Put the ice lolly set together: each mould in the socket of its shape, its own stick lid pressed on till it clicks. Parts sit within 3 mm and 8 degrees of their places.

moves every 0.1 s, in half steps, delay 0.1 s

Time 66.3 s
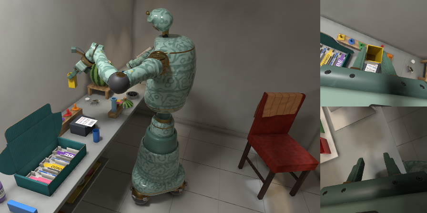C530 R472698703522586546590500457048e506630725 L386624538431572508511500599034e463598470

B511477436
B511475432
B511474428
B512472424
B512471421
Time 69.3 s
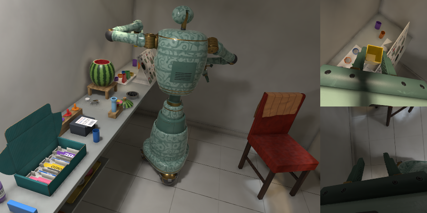C530 R638699743551586492485500401048e671630714 L456624777488572568598500518034e414598687

L495522506500504500500
L485548513500510500500
L478576521500516500500
L475592523500518500500
L476604522501520502500
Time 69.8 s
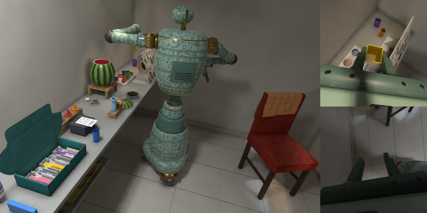C530 R639699743551586492485500401048e671630714 L452636781494572569600500509034e414601685

L479608519501522502500
L483610517502522499500
L486610515502520499500
L488610514501520502500
L490612510500522500500
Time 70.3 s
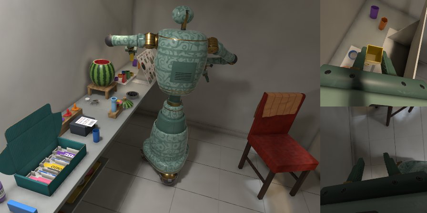C530 R639699743551586492485500401048e671630714 L447665786507572569600500491034e414608684

L490608510500520500500
L490600510500518500500
L493580507500516500500
L495554503501510502500
L497526502501504502500
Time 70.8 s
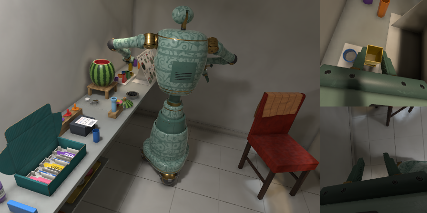C530 R639699743551586492485500401048e671630714 L445690789518572567597500474034e417616690

hold
hold
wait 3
L502500499
hold
hold
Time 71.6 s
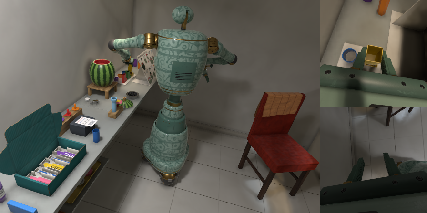C530 R639699743551586492485500401048e671630714 L445693789518572567596500473034e418618691

L502498499
hold
L502500499
L509510499499502498500
L515522497499504498500
L510532498
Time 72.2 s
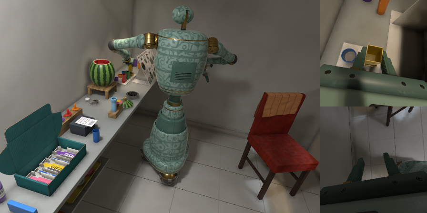C530 R639699743551586492485500401048e671630714 L446693789519572567596500473034e418618691

L503538498
L502536499
L502532499
L500518497
hold
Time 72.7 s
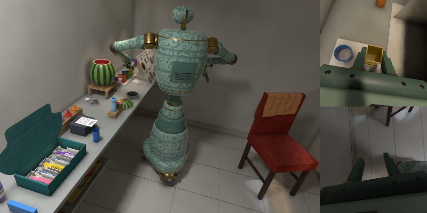C530 R639699743551586492485500401048e671630714 L447703789520572567596500472034e421623693

L502500499
hold
L502500499500500500521
hold
hold
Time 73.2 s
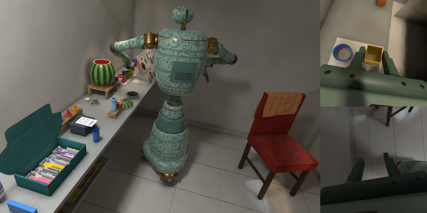C530 R639699743551586492485500401048e671630714 L447703788520572567596500472054e421623694

hold
L499496498
L498478497
L497456492500500500505
L494432485500498500500
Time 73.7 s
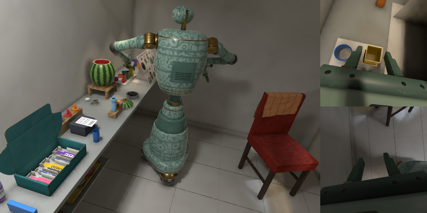C530 R639699743551586492485500401048e671630714 L447700788520572567596500472057e420622693

L492414479498496501500
L486408470496488501500
L481406467496482501500
L477408465496480501500
L477408465496478501500
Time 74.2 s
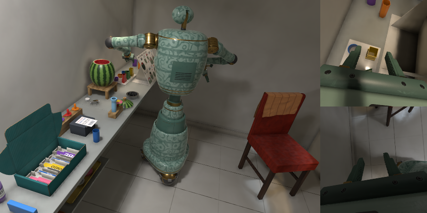C530 R639699743551586492485500401048e671630714 L443678781512574567598500482060e414611682

L478408462494478499500
L478406462493478500500
L476406463493478500500
L477408465494478499500
L479412463494478499500
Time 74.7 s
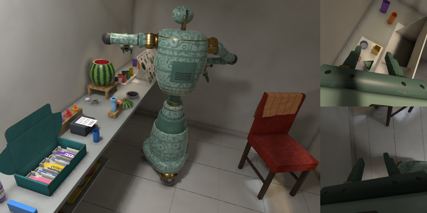C530 R639699743551586492485500401048e671630714 L437653771499577564600500502060e411600670

L481420467494480499500
L484438474494486499500
L490458483497490500500
L494478492
hold
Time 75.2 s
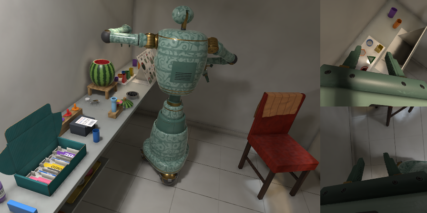C530 R639699743551586492485500401048e671630714 L433637764491579560599500515060e411596663

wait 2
L502500499
B497501505
B491504514
B485506525
B479508535
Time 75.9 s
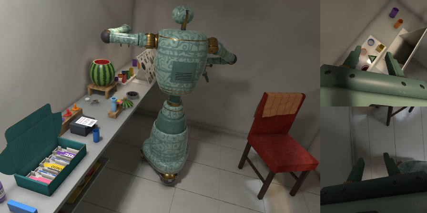C530 R638699743551586493486500401048e670630714 L432637762490579560599500517060e411596659

B473510544
B468513552
B463514560
B459515567
B456516572
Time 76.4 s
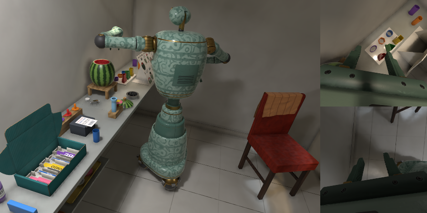C530 R620699741551586501502500400048e655630718 L414636728481579558595500532060e409595619

B453516576
B451517579
B450517581
B450517581
B451517580
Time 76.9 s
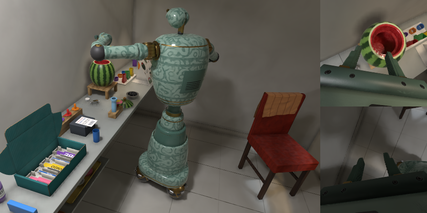C530 R587699729549586516532500405048e629630718 L395636653464579549581500559060e422595554

B452517578
B455516574
B458515569
B462514562
B466513555
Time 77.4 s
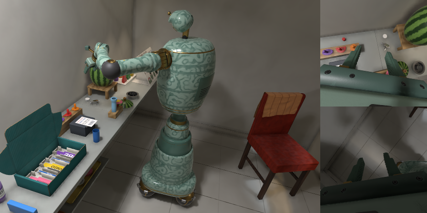C530 R563698712543586529555500417048e605630712 L397636589452579538563500578060e452595496

B471511547
B477509538
B483507528
B489504518
B495502508
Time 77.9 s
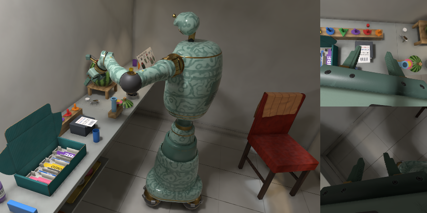C530 R549698696537586536570500429048e592630705 L409636544446579529547500588060e476595467

hold
hold
hold
hold
L506520491500496500500
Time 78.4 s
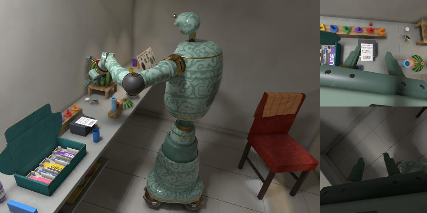C530 R548699695536586536571500430048e591630704 L410636542446579528546500589060e479595465

L508544484499490498500
L513568474498486497500
L517584468499482496500
L519594465499480496500
L520596462497480495500
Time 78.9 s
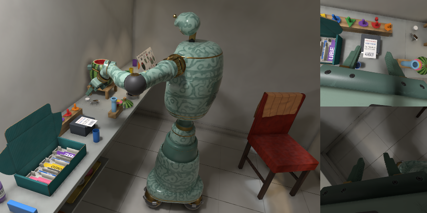C530 R548699695536586536571500430048e591630704 L413650537445581522537500593060e481595464

L520596462498478494500
L521596463498478494500
L521598463498480494500
L519596465499480496500
L519592465499480496500
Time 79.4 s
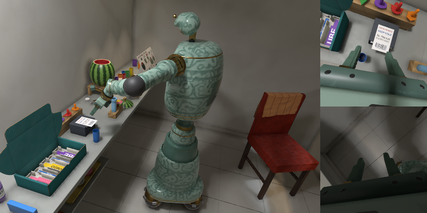C530 R548699695536586536571500430048e591630704 L418676527446584510518500598060e479598465

L520584469499482496500
L514564475499486496500
L510544483499490498500
L507522493499494498500
hold
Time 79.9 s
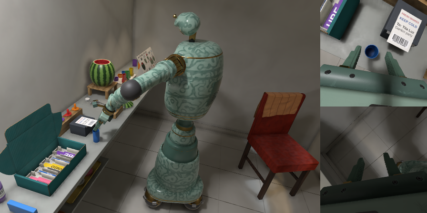C530 R548699695536586536571500430048e591630704 L422696520448585502503500600060e476605467

L500498500
hold
hold
hold
L496516501500502500500
L491534501
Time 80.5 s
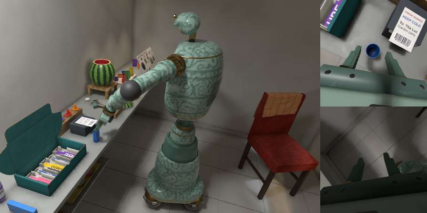C530 R548699695536586536571500430048e591630704 L422697519449586501502500600060e475605468

L490544500500502500500
L490544500500502500500
L491540501
L494532502501502502500
L496518501
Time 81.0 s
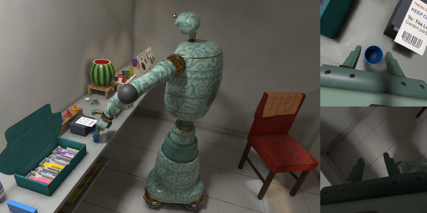C530 R548699695536586536571500430048e591630704 L419709520449586502504500600060e472611471

hold
hold
L502498499500500500460
L502498499500500500460
L500498500500500500460
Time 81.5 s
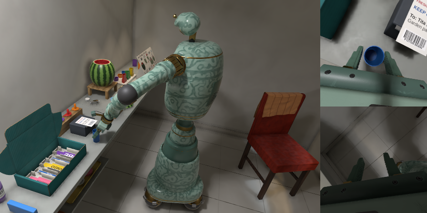C530 R548699695536586536571500430048e591630704 L419710520448586503504500600051e472613472

L500500500500500500490
L500496500500500500490
L500474500500500500490
L500446500500502500500
L504420499
L509400499500504500500
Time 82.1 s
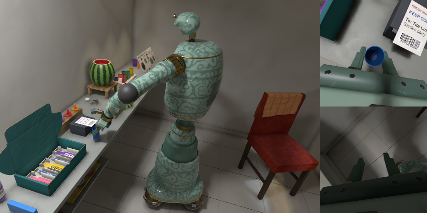C530 R548699695536586536571500430048e591630704 L419704520448586503505500600039e473609470

L512390499500506500500
L513388498500508500500
L512388499500508500500e549454468
L513388501500506500500
L513388501500506500500
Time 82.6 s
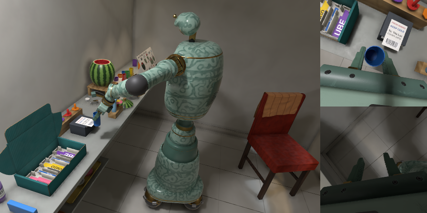C530 R548699695536586536571500430048e591630704 L422676519448585505510500599039e484595462

L512388499499506498500
L512386499500508500500
L512386499500508500500
L512390499502506499500e534488489
L510398500502506499500
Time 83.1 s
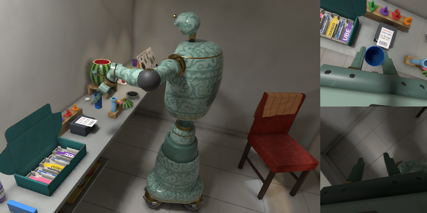C530 R548699695536586536571500430048e591630704 L425646519449585508517500599039e496586457

L507418500
L506444501500504500500
L503472500
hold
hold
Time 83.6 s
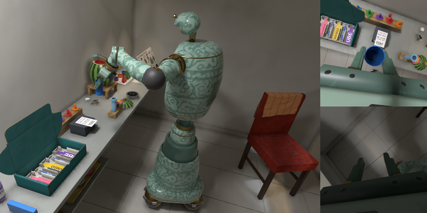C530 R548699695536586536571500430048e591630704 L427628519449586511521500598039e500584456

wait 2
L500498500
hold
B502499498
B504497497
B506495495
B508494493
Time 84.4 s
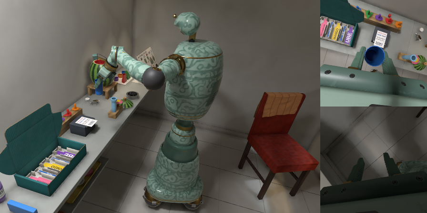C530 R548698696536586536571500429048e591630705 L427627520449585511521500598039e499584457

B511493491
L500500500 B513491490
B514489488
B516488486
B518487484
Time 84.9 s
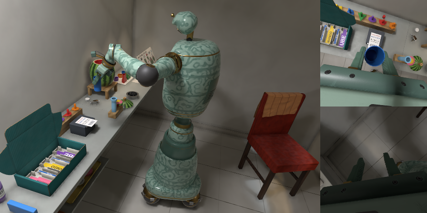C530 R549698702537586535569500427048e593630711 L422628530450586513524500597039e492584466

B520485483
B522484482
B523483481
B525482479
B526480478
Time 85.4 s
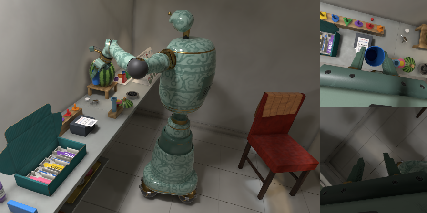C530 R553699717540586533563500423048e596630721 L414628554451586516531500595039e480584484

B528479476
B529478475
B530478474
B531477474
B532476473
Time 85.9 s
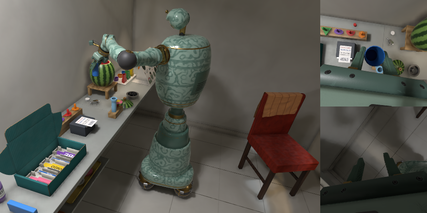C530 R558699733542586529557500418048e603630735 L407628582452586520538500592039e465584509

B533475472
B534474471
B535474471
B535474470
B535474470
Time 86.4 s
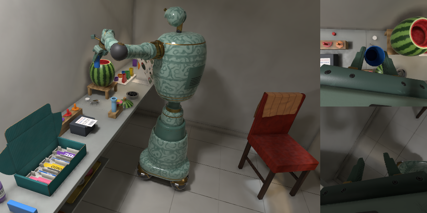C530 R568699755545586524547500412048e611630752 L400627623455586525549500587039e451584541

B536473470
B536473469
B536473469
B535473469
B535473470
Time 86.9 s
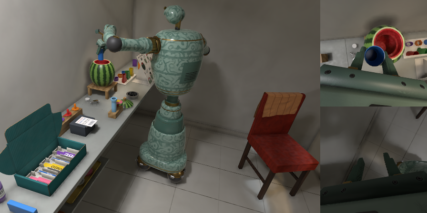C530 R580699776548586519537500407048e623630767 L398628664458586530558500581039e439584577

B535473470
B535474471
B535474471
B534475471
B533475472
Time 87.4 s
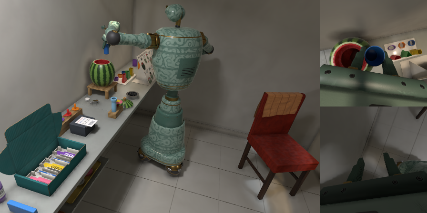C530 R593699794549586514527500404048e636630782 L400628700461586534566500575039e432584613

B531476473
B530477474
B530478475
B529479476
B527480477
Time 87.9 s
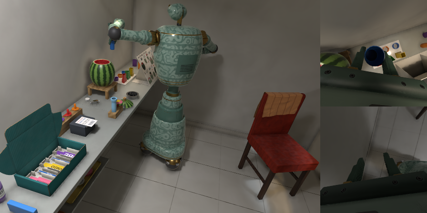C530 R607699810551586509517500401048e649630793 L407627736465586538574500568039e429584646

B525481478
B524482480
B523483481
B521485482
B519486484
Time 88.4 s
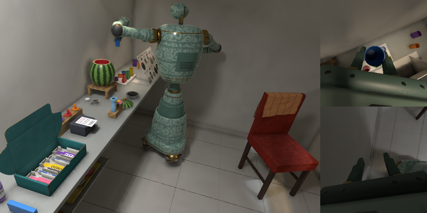C530 R621699822551586504508500400048e660630802 L415627767469585541579500561039e429584672

B517487486
B515489487
B513491488
B512492490
B510493493
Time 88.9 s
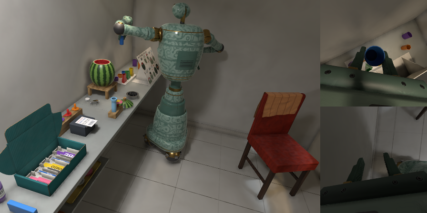C530 R629699829551586502503500400048e667630806 L420627784471586543582500557039e430584690

B507494494
B505496496
B503498497
hold
hold
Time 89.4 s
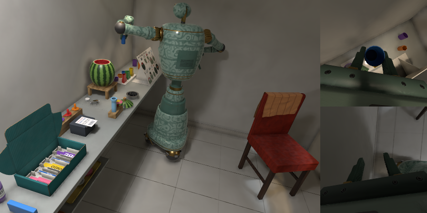C530 R634699832551586500501500400048e670630808 L424627792472585543584500555039e430584697

hold
hold
hold
L503522498500502500500
L505548494500504500500
